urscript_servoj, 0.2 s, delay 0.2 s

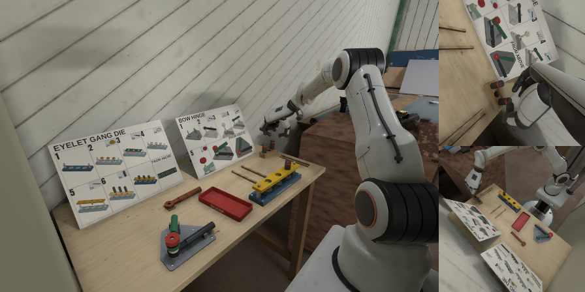R joints 49 42 72 31 52 -119, 641 -510 115, 14 -32 -94, 92 38 0, 18, tips 24 39 154, 24 94 157, 9 62 105, -14 57 94, -30 56 84. Torso joints 510. Base. Camera 52 484 546, 66 -64 -39, -71 -71 -2
servoj([0.8574, 0.7321, 1.2542, 0.5344, 0.9015, -2.0706])
rq_move(221)
set_thumb([0.024, 0.039, 0.154])
set_index([0.024, 0.094, 0.157])
set_middle([0.009, 0.062, 0.105])
set_ring([-0.014, 0.057, 0.094])
set_little([-0.030, 0.056, 0.084])
set_torso([0.510])
set_base([0.000, 0.000, 0.0000])

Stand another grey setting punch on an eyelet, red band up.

servoj([0.8527, 0.8917, 1.0464, 0.5060, 0.9265, -2.0429])
set_index([0.024, 0.094, 0.156])
set_ring([-0.014, 0.058, 0.093])
